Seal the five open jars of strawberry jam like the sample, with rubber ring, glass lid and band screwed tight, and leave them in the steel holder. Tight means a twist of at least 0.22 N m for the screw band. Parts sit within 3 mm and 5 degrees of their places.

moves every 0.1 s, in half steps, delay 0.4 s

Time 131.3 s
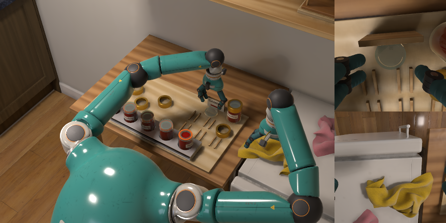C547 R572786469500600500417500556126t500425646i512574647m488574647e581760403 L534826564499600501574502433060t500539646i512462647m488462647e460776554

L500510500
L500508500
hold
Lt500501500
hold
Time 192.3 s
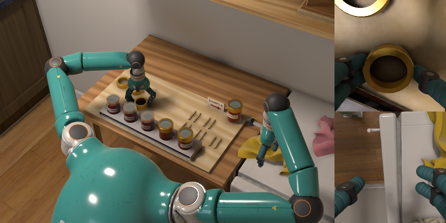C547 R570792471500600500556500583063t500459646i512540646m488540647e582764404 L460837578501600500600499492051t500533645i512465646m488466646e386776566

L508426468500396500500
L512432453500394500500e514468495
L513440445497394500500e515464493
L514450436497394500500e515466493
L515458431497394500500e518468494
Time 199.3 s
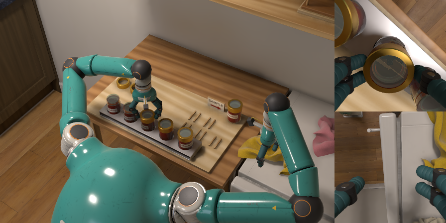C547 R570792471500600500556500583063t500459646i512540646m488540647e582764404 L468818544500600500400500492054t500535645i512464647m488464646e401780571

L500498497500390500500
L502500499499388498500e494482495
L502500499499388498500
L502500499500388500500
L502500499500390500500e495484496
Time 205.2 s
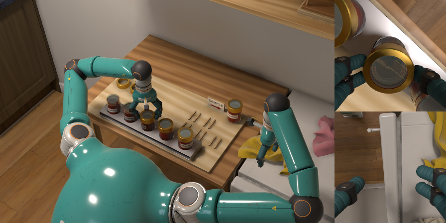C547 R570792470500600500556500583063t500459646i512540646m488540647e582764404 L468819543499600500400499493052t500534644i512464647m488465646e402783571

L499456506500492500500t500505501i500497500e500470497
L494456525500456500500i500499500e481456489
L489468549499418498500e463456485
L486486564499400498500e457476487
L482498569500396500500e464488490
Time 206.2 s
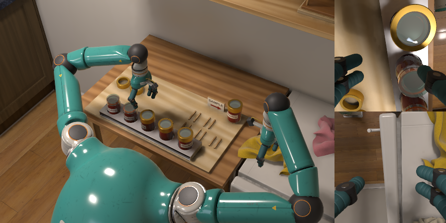C547 R570792471500600500556500583063t500459646i512540646m488540647e582764404 L464811558500600499436499423067t500542645i512458646m488459646e393773568

L484522568501398502500e486498495
L486522567503398500500
L486524567502396499500
L483528566500396500500
L483530563500396500500
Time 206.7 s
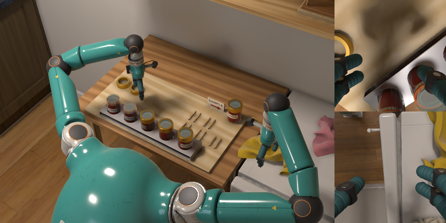C547 R570792471500600500556500583063t500459646i512540646m488540647e582764404 L460816577500600499529499404067t500542645i512458646m488459646e388774566

L487536558502398499500
L487540553503404500500e505508504
L491538535501428502500e504504502
L496534518500454500500
L499520506502478499500
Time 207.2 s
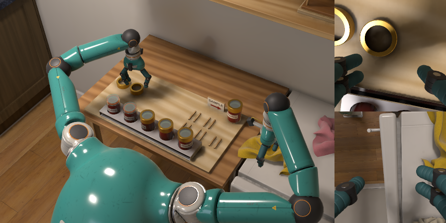C547 R570792471500600500556500583063t500459646i512540646m488540647e582764404 L456823595501600499596499471067t500542645i512458646m488459646e387776566

L500508500
hold
hold
L502514499
L502526499
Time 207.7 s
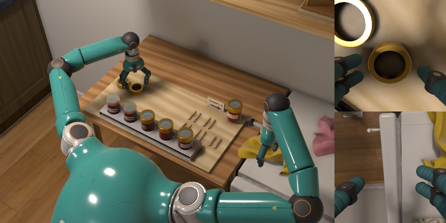C547 R570792471500600500556500583063t500459646i512540646m488540647e582764404 L454831602500600500598500520067t500542645i512458646m488459646e387778567

L500526497
L500520500
hold
L500504500
hold
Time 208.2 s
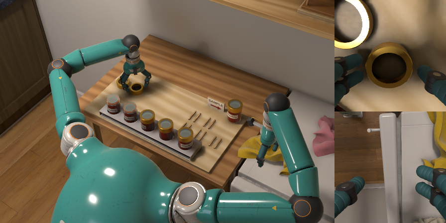C547 R570792471500600500556500583063t500459646i512540646m488540647e582764404 L455835601500600500598499519067t500542645i512458646m488459646e387779567

hold
Lt500496500i500504500m500504500
Lt500488500i500512500m500512500
Lt500488500i500512500
Lt500497500i500502500m500502500
Lt500486496i500509498m500510498
Lt500473491i500519495m500519495
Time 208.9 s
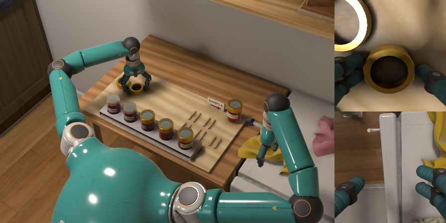C547 R570792471500600500556500583063t500459646i512540646m488540647e582764404 L455837601501600500598499519063t500541645i512460646m488460646e387780567

Lt500467488i500525493m500525493
Lt500469489i500525493m500525493
Lt500467489i500528493m500528493
hold
hold
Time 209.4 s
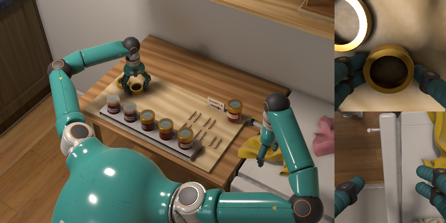C547 R570792471500600500556500583063t500459646i512540646m488540647e582764404 L455837601501600500598499519052t500534645i512465646m488465646e387780567

L500488500
L500474497500492500500
L498454481500456500500
L496440462499416498500
L494436446499396498500
L492444438498392501500e479472486
L495450431498390501500e478470484
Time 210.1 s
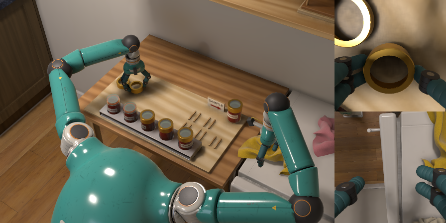C547 R570792471500600500556500583063t500459646i512540646m488540647e582764404 L454833601500600500597499526050t500533645i512466646m488466646e387779567

L495454428499392498500e482476486
L492456428499392498500e482478486
L494462429497396500500e486480488
L494466429497396500500e489480489
L494470426497396500500e489480489
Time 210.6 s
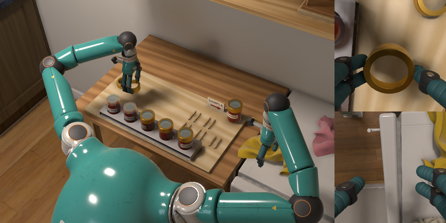C547 R570792471500600500556500583063t500459646i512540646m488540647e582764404 L453817584500600501534499594050t500533645i512466646m488466646e382772564

L493482425497396500500e489482489
L491496426497398500500
L495516451497428500500
L500530480499464498500
L500526497500486500500
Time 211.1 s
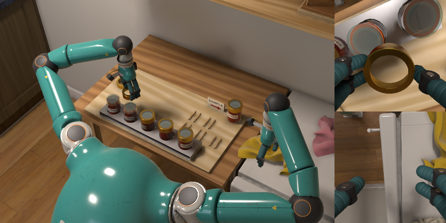C547 R570792471500600500556500583063t500459646i512540646m488540647e582764404 L451808565500600501441499580050t500533645i512466646m488466646e378766560

hold
L500502500
hold
hold
L501502502
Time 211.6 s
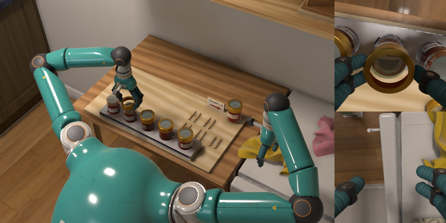C547 R570792471500600500556500583063t500459646i512540646m488540647e582764404 L450812556500600501411499546050t500533645i512466646m488466646e376766559

L504506502
L503508500
L501510502
L498510501
L499512498
L500512500
L500512500
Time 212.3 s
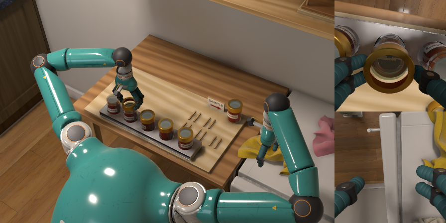C547 R570792471500600500556500583063t500459646i512540646m488540647e582764404 L450814556500600500411499546050t500533645i512465646m488466646e376766559

L500510500
L500510500
L500510500
L500500500
hold
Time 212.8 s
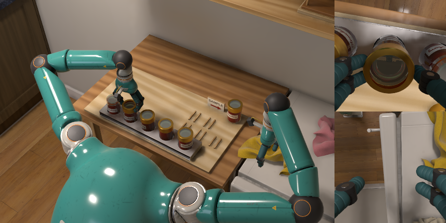C547 R570792471500600500556500583063t500459646i512540646m488540647e582764404 L450817556499600500411499546051t500534645i512465646m488466646e376767559

hold
hold
hold
hold
L500500500500508500500
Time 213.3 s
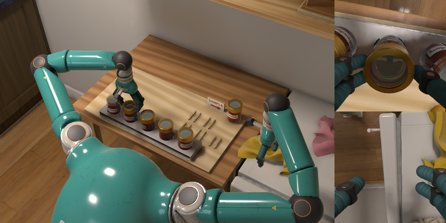C547 R570792471500600500556500583063t500459646i512540646m488540647e582764404 L450818556500600500411500546051t500534645i512465646m488466646e376767559

L500502500500550500500
L501502502501594502500
L500502500501614502500
L502502499501620502500
L502502499501620502500e501500502
L502504499501620502500
L502502499501618502500
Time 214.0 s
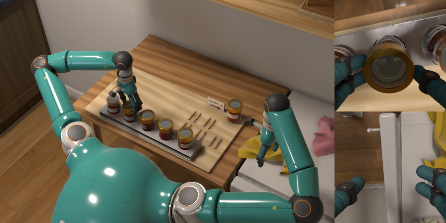C547 R570792470500600500556500583063t500459646i512540646m488540647e582764404 L451818556500600500442500582051t500534645i512465646m488466646e376768560

L500502500503618500500
L499502498502620499500
L499502498500620500500e497502500
L499502498500618500500
L499502498502620499500
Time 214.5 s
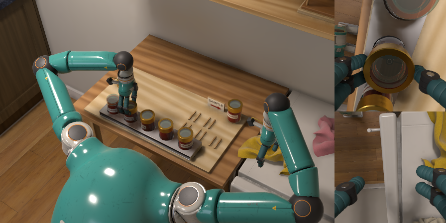C547 R570792470500600500556500583063t500459646i512540646m488540647e582764404 L451818556500600500548500588051t500534645i512465646m488466646e377769561

L499504498502620499500
L500502500502620499500
L500502500500618500500e497500500
L498504501500618500500
L497502500500618500500
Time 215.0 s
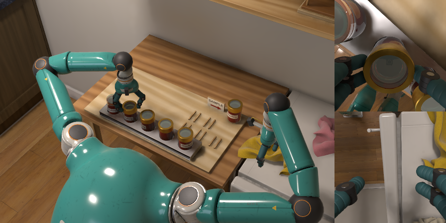C547 R570792471500600500556500583063t500459646i512540646m488540647e582764404 L451818555500600500600500495051t500534645i512465646m488466646e376771561

L498502501500620500500
L498502501500620500500
L498502501500618500500e497504500
L500502503500618500500
L500502503500620500500
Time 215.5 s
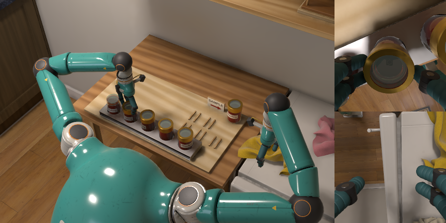C547 R570792471500600500556500583063t500459646i512540646m488540647e582764404 L450818555500600500539500408051t500534645i512465646m488466646e376772561

L501502502500618500500
L501502502500612500500e501504502
L500502500501570502500
L500502500501526502500
hold
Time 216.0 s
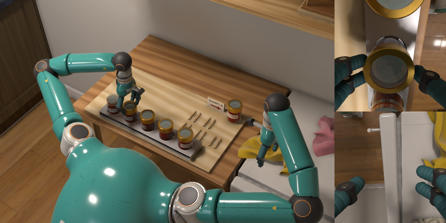C547 R570792471500600500556500583063t500459646i512540646m488540647e582764404 L450819556500600500435500424051t500534645i512465646m488466646e376774562

L500502500498500501500
hold
Lt500475493i500521495m500521495
L499500498500500500500t500491499i500507499m500507499
L499500498500502500500t500501500i500499500m500499500
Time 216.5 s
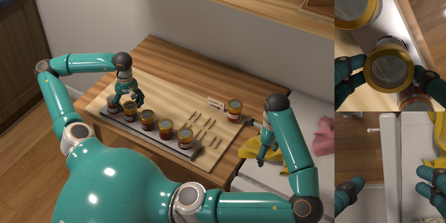C547 R570792471500600500556500583063t500459646i512540646m488540647e582764404 L450819556500600500409500458051t500534645i512465646m488466646e377775562

L500500500500498500500t500502500i500498500m500498500
L500500500500486500500t500503500i500497500m500497500
L499500498500448500500t500504500i500496500m500497500
L499500498500412500500t500506500i500495500m500495500
L500500500499394498500i500497500m500496500
L502500499499392498500t500503500i500499500m500498500e495492496
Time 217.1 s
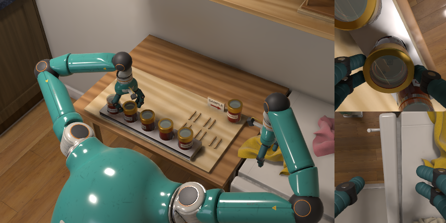C547 R570792471500600500556500583063t500459646i512540646m488540647e582764404 L450819556500600500409500458055t500536645i512463646m488464646e377775562

L500500497500390500500
L500500497500390500500
L502500499499392498500e496490495
L502500499499392498500
L502498499500392500500
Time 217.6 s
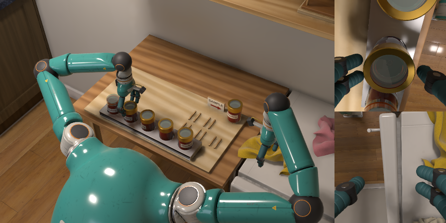C547 R570792471500600500556500583063t500459646i512540646m488540647e582764404 L450819555500600500463500407066t500542645i512459646m488459646e376774562

L503500500500392500500
L503500500499390498500
L503500500499390498500e498490497
L501500502500392500500
L501500502500392500500
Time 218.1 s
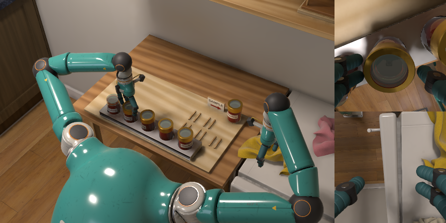C547 R570792471500600500556500583063t500459646i512540646m488540647e582764404 L450819555500600500560500420066t500542645i512459646m488459646e376772561

L501500502499392498500
L501500502499398498500
L500500500500436500500
L500500500500478500500
hold
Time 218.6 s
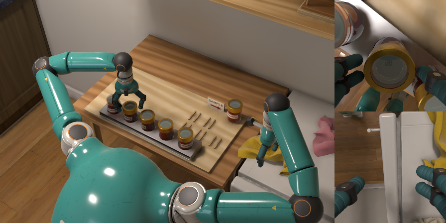C547 R570792471500600500556500583063t500459646i512540646m488540647e582764404 L451819555500600500600500510066t500542645i512459646m488459646e376771561

hold
Lt500491500i500508500m500508500
Lt500488500i500512500m500512500
Lt500488500i500512500m500512500
Lt500493499i500506499m500505499
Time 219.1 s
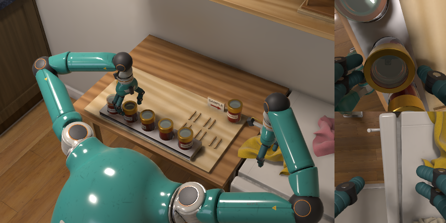C547 R570792471500600500556500583063t500459646i512540646m488540647e582764404 L451819555501600500583499556066t500542645i512459646m488459646e376771561

Lt500480495i500515497m500514497
Lt500468488i500524493m500523493
Lt500467488i500525493m500524493
Lt500466487i500528492m500527492
hold
Lt500467488
hold
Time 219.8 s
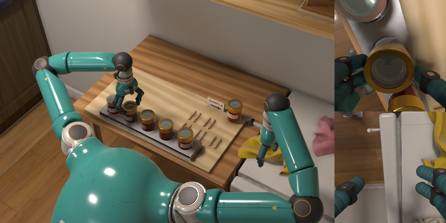C547 R570792471500600500556500583063t500459646i512540646m488540647e582764404 L451819556501600500583499556051t500534645i512466646m488466646e376771561

L500502500500520500500
L499508498500556500500
L499514498501582502500
L499516498501590502500
L499516498500592500500
L497516500498592501500
L497516500498592501500
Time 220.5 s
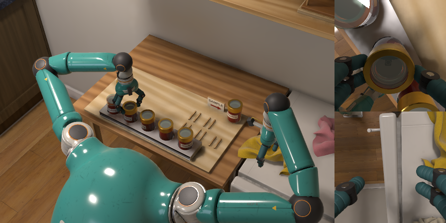C547 R570792470500600500556500583063t500459646i512540646m488540647e582764404 L451819555501600500595499531050t500534645i512466646m488467646e376771561

L497518500500592500500
L497518500501592502500
L497516500500592503500
L498516501500592503500
L498518501498592501500
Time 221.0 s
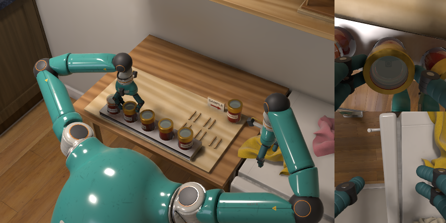C547 R570792470500600500556500583063t500459646i512540646m488540647e582764404 L451819555501600500586499450050t500533645i512466646m488466646e376773562

L498516501498592501500
L498516501501592502500
L498518501501590502500
L498518501500592503500
L498516501500592503500
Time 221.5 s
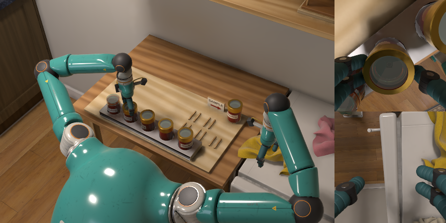C547 R570792470500600500556500583063t500459646i512540646m488540647e582764404 L450819555501600500518500402050t500533645i512466646m488466646e377776562

L498516501500592500500
L500516503500592500500
L500518503501590502500
L500518503501564502500
L500516503498530501500
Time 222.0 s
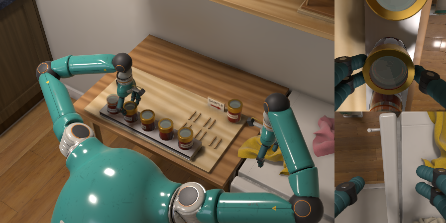C547 R570792470500600500556500583063t500459646i512540646m488540647e582764404 L450820555500600500438500421050t500533644i512466646m488466646e377778563

hold
hold
L500510500t500470490i500525494m500524494
L498506501t500486497i500511498m500511498
L498504501t500501500i500500501m500500501
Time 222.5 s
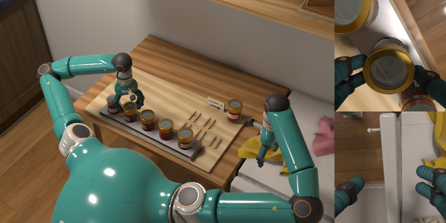C547 R570792470500600500556500583063t500459646i512540646m488540647e582764404 L450820556500600500407500464050t500534644i512466646m488467646e378780564

Lt500502500i500498500m500498500
Lt500502500i500497500m500497500
L500502500t500503500i500497500m500497500
L501478502500498500500t500506501i500495500m500494500
L499454506500488500500m500495500
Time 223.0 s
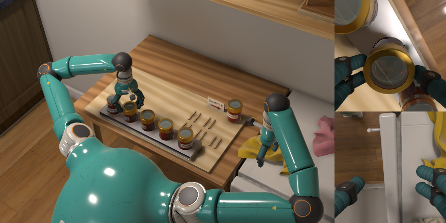C547 R570792470500600500556500583063t500459646i512540646m488540647e582764404 L450819556500600499407500465053t500535645i512464647m488465646e378780564

L495454529500452500500e499480496
L490470556500412500500i500499500m500499500e491480492
L485488572500394500500e488488491
L484504578500392500500e487496493
L484512578500392500500e492502496
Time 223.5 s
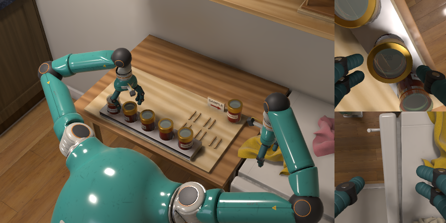C547 R570792471500600500556500583063t500459646i512540646m488540647e582764404 L450813557500600499410500457065t500541645i512459647m488459646e379779564

L486514577503392500500e496500498
L486520577503390500500
L484522575502390499500
L484524575500390500500
L484526575500392500500
